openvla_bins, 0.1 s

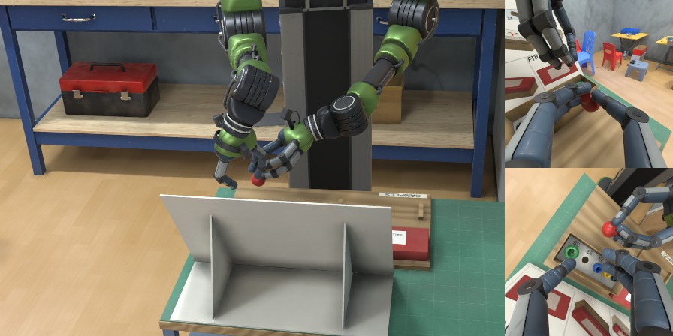R -19 19 1792, 14 63 77, 82 -51 26, 37, tips 0 -28 146, 12 27 147, -12 26 146. L 20 1 1874, -70 61 -37, -59 -22 77, 5, tips 0 12 144, 12 -5 143, -12 -16 147. Base. Camera 1074, -7 -86 -50

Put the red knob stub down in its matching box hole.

132 123 128 131 139 118 75 128 128 128 128 128 128 128 128 128 134 123 126 126 120 137 0 128 128 128 128 128 128 128 128 128 128 128 128
